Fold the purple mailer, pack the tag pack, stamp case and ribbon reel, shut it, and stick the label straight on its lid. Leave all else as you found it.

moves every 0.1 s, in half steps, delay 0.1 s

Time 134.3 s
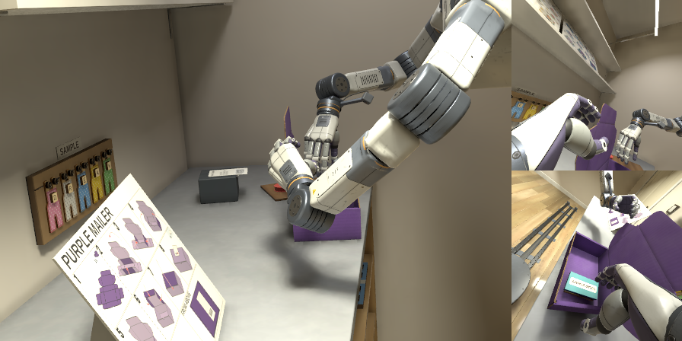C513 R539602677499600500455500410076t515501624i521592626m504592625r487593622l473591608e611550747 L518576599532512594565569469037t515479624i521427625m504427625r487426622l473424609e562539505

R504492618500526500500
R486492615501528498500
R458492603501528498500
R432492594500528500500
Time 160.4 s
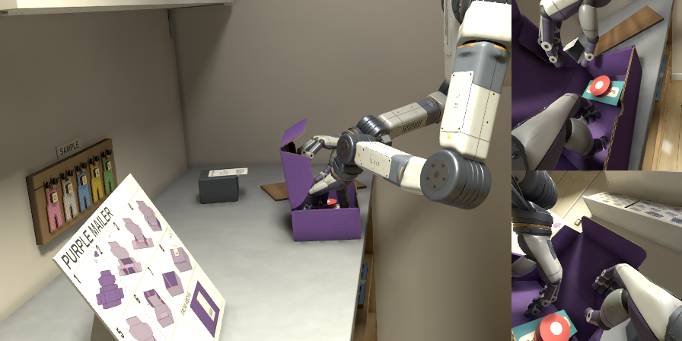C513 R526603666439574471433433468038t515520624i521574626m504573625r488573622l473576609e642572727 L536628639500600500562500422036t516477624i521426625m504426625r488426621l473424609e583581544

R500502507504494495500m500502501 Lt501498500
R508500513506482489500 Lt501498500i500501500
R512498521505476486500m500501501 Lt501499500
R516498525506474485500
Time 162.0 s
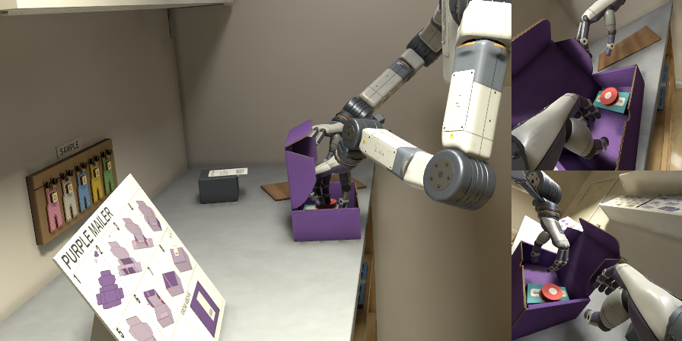C513 R533599686461583460436445447044t515517624i521576625m504576625r488577622l473579610e627534757 L538613639494599509559511420036t515478624i521428625m504427625r488427621l473425609e584579538

R500426520492532477500 L598474496519506512500t500498500i500501500m500501500r500504500l500504500e574496455
R488418516491534478500 L605492496517506510500t500492498i500505499m500502499r500505500l500505500e587494458
R480414510489534482500 L602514507514506511500t500496500i500504500m500504500l500505500
R474414508488534483500 L590532523513506510500i500504501r500503500
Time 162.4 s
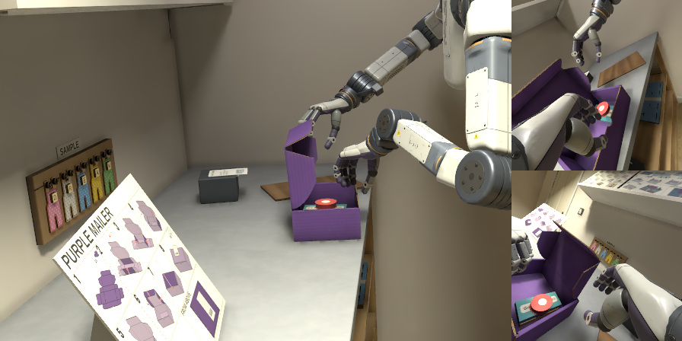C513 R534585691468588464417455466047t515516624i521578625m504578625r488578622l473580610e631523761 L555605638486596523554527420027t515473624i521431625m504430625r488432621l473430609e598578529

R470414503486534485500 L559556542508504506500i500502501m500503501
R466412499485534484500 L529574552t500498499i500502499m500501500
R464428485483530480500 L504576548t501489497i500506498m500503499
R460446473480524477500 L495570534t500501500i500499500m500502500
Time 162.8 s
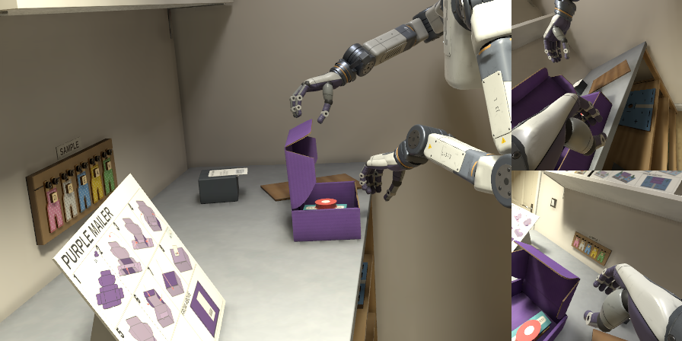C513 R529568692469588464407463490047t515516624i521578625m504578625r488578622l473580610e630519762 L568615645482594529550534420021t515470624i521435625m504433625r488435621l473433609e612580532

R461468456478516473500 L490554517i500498501
R462482447477512470500 L490540507t499506502
R464492441477508468500 L490530503
R466500442478506466500e416526475 L492522501
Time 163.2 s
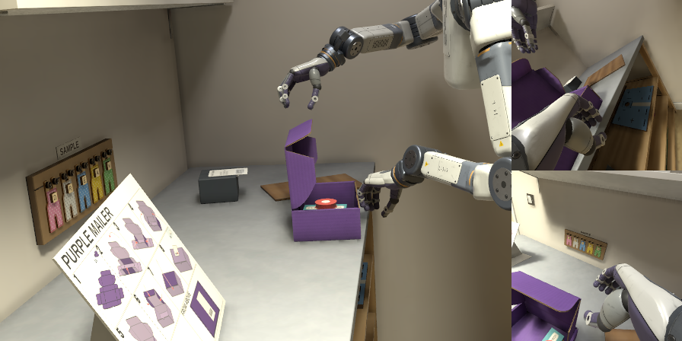C513 R522560684480586454402481507047t515516624i521578625m504578625r488578622l473580610e618525760 L567626650482594529550534420020t515471624i521435625m504435625r488435621l473433609e613583538

R468502443481504466500 L494514501
R468504446482502464500 Ll499500500
R473508450483502462500
R476512455486502462500
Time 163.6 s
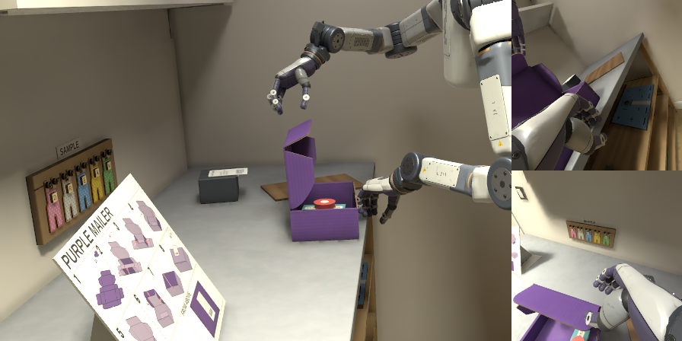C513 R516559672499582443401506511047t515516624i521578625m504578625r488578622l473580610e602529754 L566629650482594529550534420021t515471625i521435625m504435625r488435621l473433609e612583539

R481518458489502462500
R485522464489500462500 Ll500499500
R488528463490500460500
R490528467490502463500
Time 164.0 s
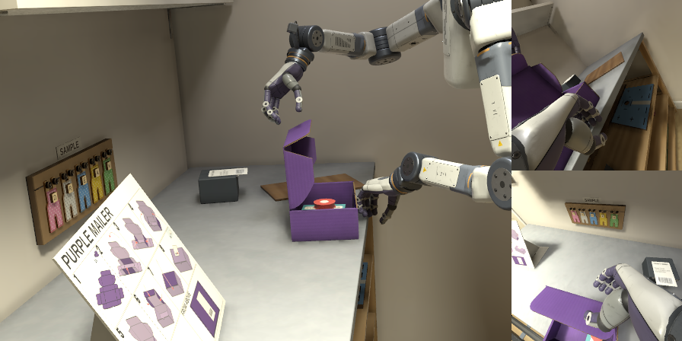C513 R513562663519574435406533510047t515516624i521578625m504578625r488578622l473580610e589532747 L566629650482594529550534420021t515471625i521435625m504435625r488435621l472433609e612583539

R494520478495502474500
hold
hold
R502500501
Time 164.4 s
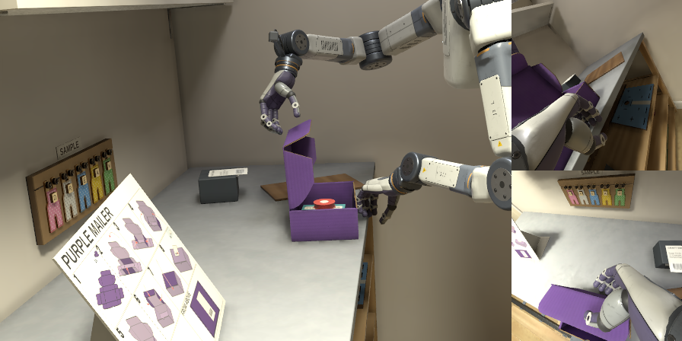C513 R512566658532566432414551509047t515516624i521578625m504578625r488578622l473580610e582534742 L566629650482594529550534420021t515471625i521435625m504435625r488435621l473432609e612583539

L500500500
hold
hold
R501500498 L501498498l500501500
hold
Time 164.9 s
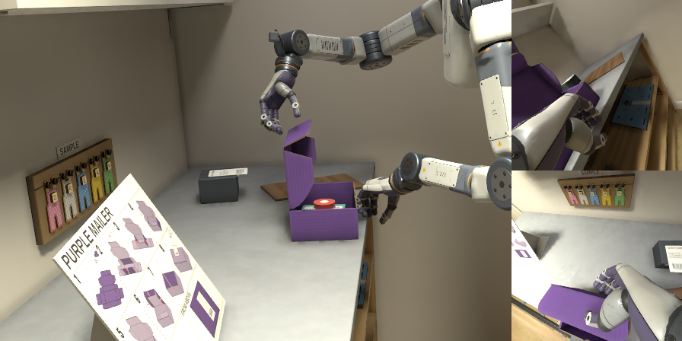C513 R512566658532566432414550509047t515516624i521578625m504578625r488578622l473580610e582534742 L566629650482594529550534420021t515471625i521435625m504435625r488435621l473432609e612583539

hold
hold
R499522504500502500500 L494500501500502500500
R504546508500504503500 L489500502500504500500
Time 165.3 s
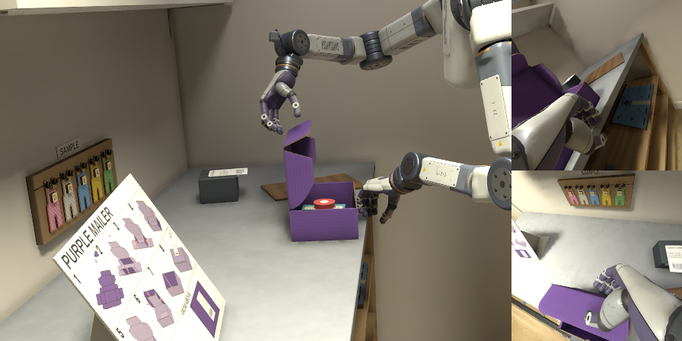C513 R512566658531567432414550509047t515516624i521578625m504578625r488578622l473580610e582534742 L566629650482594529550534420021t515471625i521435625m504435625r488435621l473433609e612582539

R518560506502504514500 L489500502500504500500
R536554499503502530500
R551546496504500538500 Ll500499500
R558538493504500541500e573516530
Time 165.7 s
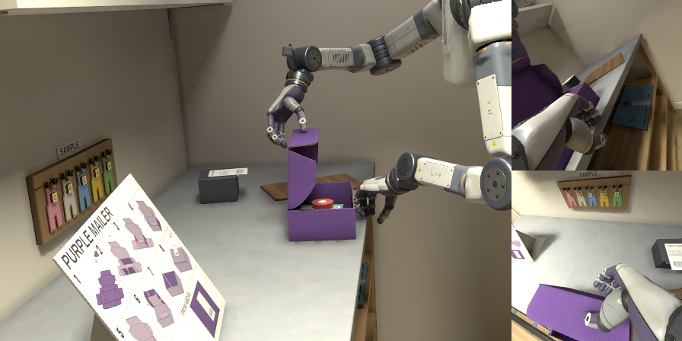C513 R516577659521571433409539512049t516514624i521578625m504578625r488578622l473580610e589538744 L564629650483594529549534419021t515471625i521435625m504435625r488435621l473433609e609582538

R558536493504500541500t498502500
R556536492506500542500
R553536492506500542500t496503500
R553534492506500542500
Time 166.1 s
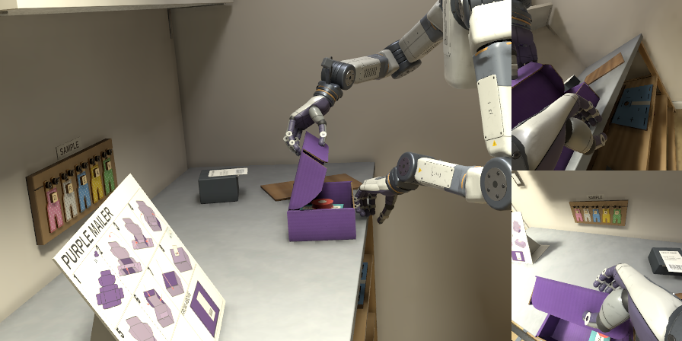C513 R525583658504576435402515512048t517515624i521578625m504578625r488578622l473580610e603542749 L564629650483594529549534419021t515471625i521435625m504435625r488435621l473432609e609583538

R550536493506500542500
R545540494505500544500t496502500
R542546494504500541500
R543554492503502540500t497502500m500497500r500495500 Ll499500500
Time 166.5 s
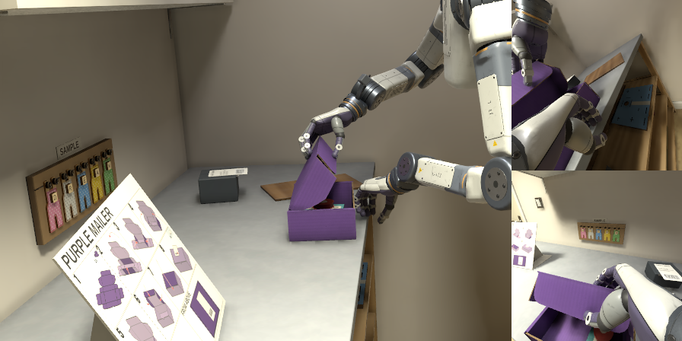C513 R535589657479576438402482511049t515515625i521578625m504580625r488582622l473581609e620550748 L564629650483594529549534419021t515471625i521435625m504435625r488435621l473433609e609582538

R536552495504502541500t499504500m499500500r500499500l499500500
R534554495503502540500t502508499i500498500 L499498494t500506500i500495500m500494500r500494500l499495500
R532556494502500534500t503513499i500495500m500499500 L502488461t500508500i500493500m500492500r500492500l498491500
R532558497503502522500t502514498i500494500m501496500l500499500 L502476424i500494500l499491500
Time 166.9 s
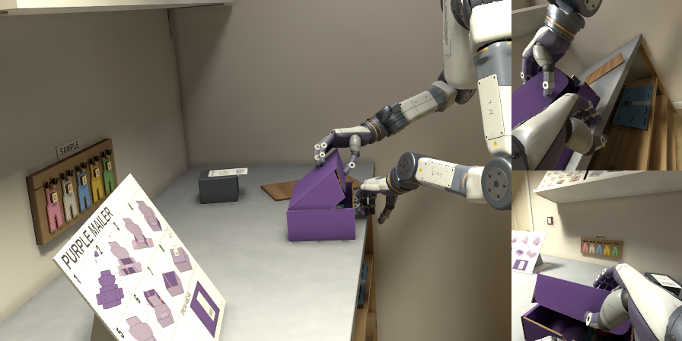C513 R541598656458568440412455511047t515516624i521577625m504580625r488582622l473582609e642563737 L564629649482594529549534419027t515474625i521432626m504432625r488432621l473430609e609582538

R530542497504504501500t500508499i500497500e546514462 L495462404l500495500
R525520496504506481500i500498500m500495499r500499500l500499500e476476542 L485450406l501500500
R517506498506506469500t499502500r500499500e430456583 L474442415
R513508500508506463500t500501500e423460570 L469440422
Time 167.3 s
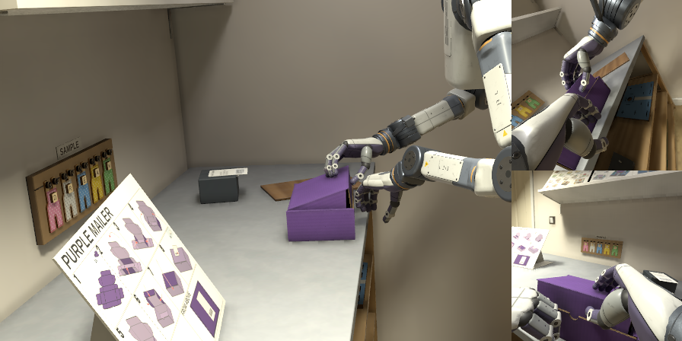C513 R547604654457570443411455511036t515524624i521572625m504577625r488583622l473582609e653567729 L563620631482594529549534420036t515479625i521428626m504428625r488427621l472424609e608574522

R510510500510504463500t500492500i500506500m500501500r500495500l500498500e426470552 L466438419
R510510497510504463500t500492501r499493500e432480534 L468438416
R506510495512504464500r499492499e434490521 L467438418
R501510496512504464500r499493499e437496510 L468442423
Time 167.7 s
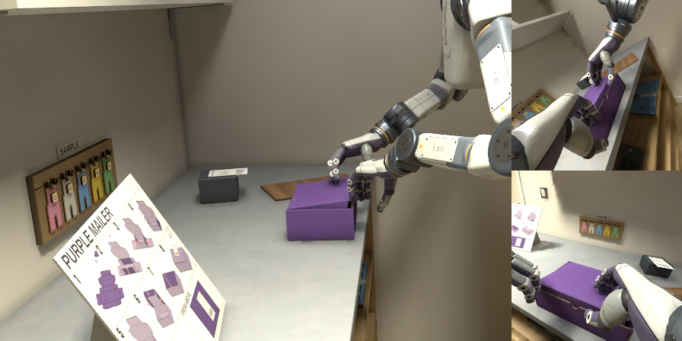C513 R550606655474582449403477512045t515517624i521577625m504577625r488580622l473580609e639561740 L557608615483594529549534419036t515479625i521428626m504427625r488427621l473425609e601560505

R498514496511502466500t500499500e438500503 L477462450
R497512498510500467500
R498508499507500478500
Rr500499500
